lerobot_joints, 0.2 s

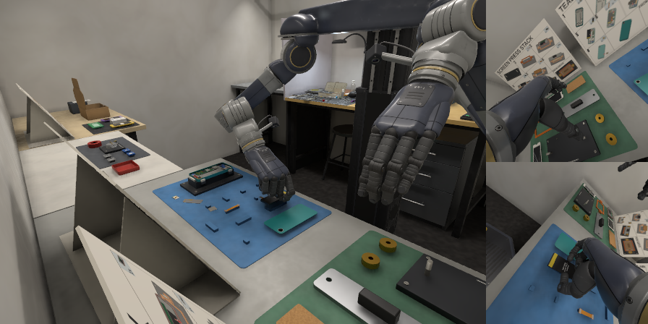R joints 40 51 -84 101 74 -71 -37, 387 -14 22, 0 0 -100, 0 100 0, 16, tips 17 25 107, 18 67 108, 6 44 65, -10 41 58, -22 40 53. L joints 59 55 -47 123 48 -110 27, 430 268 192, 0 0 -100, -100 0 0, 96, tips 15 12 123, 21 -106 124, 4 -106 125, -13 -107 122, -28 -104 102. Torso joints 529. Base. Camera 836 436 386, -57 -73 -38, -77 63 -5
{"right_j1.pos": 40.2, "right_j2.pos": 51.0, "right_j3.pos": -83.8, "right_j4.pos": 101.1, "right_j5.pos": 73.6, "right_j6.pos": -71.5, "right_j7.pos": -36.7, "right_grip.pos": 16, "right_thumb_x.pos": 17.3, "right_thumb_y.pos": 24.8, "right_thumb_z.pos": 107.2, "right_index_x.pos": 17.9, "right_index_y.pos": 67.0, "right_index_z.pos": 108.0, "right_middle_x.pos": 6.0, "right_middle_y.pos": 43.8, "right_middle_z.pos": 64.8, "right_ring_x.pos": -9.7, "right_ring_y.pos": 41.0, "right_ring_z.pos": 58.3, "right_little_x.pos": -21.6, "right_little_y.pos": 40.5, "right_little_z.pos": 52.7, "left_j1.pos": 58.9, "left_j2.pos": 54.9, "left_j3.pos": -47.4, "left_j4.pos": 123.1, "left_j5.pos": 48.0, "left_j6.pos": -109.9, "left_j7.pos": 26.8, "left_grip.pos": 100, "left_thumb_x.pos": 15.1, "left_thumb_y.pos": 12.0, "left_thumb_z.pos": 123.1, "left_index_x.pos": 21.1, "left_index_y.pos": -105.7, "left_index_z.pos": 124.2, "left_middle_x.pos": 4.0, "left_middle_y.pos": -106.2, "left_middle_z.pos": 125.3, "left_ring_x.pos": -12.5, "left_ring_y.pos": -106.9, "left_ring_z.pos": 121.5, "left_little_x.pos": -28.1, "left_little_y.pos": -104.4, "left_little_z.pos": 102.2, "t1.pos": 528.8, "forward.pos": 0.0, "left.pos": 0.0, "turn_left.pos": 0.0}

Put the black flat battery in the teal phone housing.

{"right_j1.pos": 41.0, "right_j2.pos": 52.7, "right_j3.pos": -83.3, "right_j4.pos": 102.0, "right_j5.pos": 75.4, "right_j6.pos": -72.2, "right_j7.pos": -36.3, "right_grip.pos": 1, "right_thumb_x.pos": 17.7, "right_thumb_y.pos": 29.0, "right_thumb_z.pos": 105.6, "right_index_x.pos": 18.6, "right_index_y.pos": 62.0, "right_index_z.pos": 105.7, "right_middle_x.pos": 6.0, "right_middle_y.pos": 44.8, "right_middle_z.pos": 64.1, "right_ring_x.pos": -9.8, "right_ring_y.pos": 41.1, "right_ring_z.pos": 58.2, "right_little_x.pos": -21.2, "right_little_y.pos": 40.6, "right_little_z.pos": 52.5, "left_j1.pos": 58.9, "left_j2.pos": 54.8, "left_j3.pos": -47.5, "left_j4.pos": 123.1, "left_j5.pos": 47.9, "left_j6.pos": -109.9, "left_j7.pos": 26.7, "left_grip.pos": 100, "left_thumb_x.pos": 15.1, "left_thumb_y.pos": 12.0, "left_thumb_z.pos": 123.1, "left_index_x.pos": 21.1, "left_index_y.pos": -105.7, "left_index_z.pos": 124.2, "left_middle_x.pos": 4.0, "left_middle_y.pos": -106.2, "left_middle_z.pos": 125.3, "left_ring_x.pos": -12.5, "left_ring_y.pos": -106.9, "left_ring_z.pos": 121.5, "left_little_x.pos": -28.1, "left_little_y.pos": -104.4, "left_little_z.pos": 102.2, "t1.pos": 529.3, "forward.pos": -0.2, "left.pos": -0.1, "turn_left.pos": 0.0}
